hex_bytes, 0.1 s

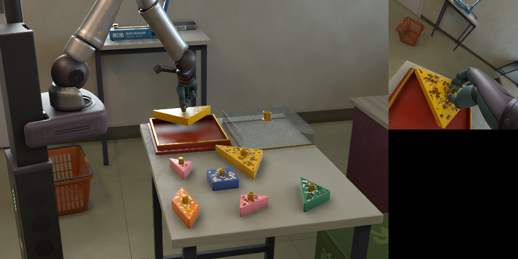R -45 699 1877, 0 100 -3, 2 3 100, 9, tips 15 37 124, 22 62 123, 3 62 122, -10 40 66, -22 39 60. Base. Camera 792, 0 39 92, 100 0 0

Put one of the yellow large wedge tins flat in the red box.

7EF7F4805800800800FFF800800800800800800800800800800800800800800800800800800
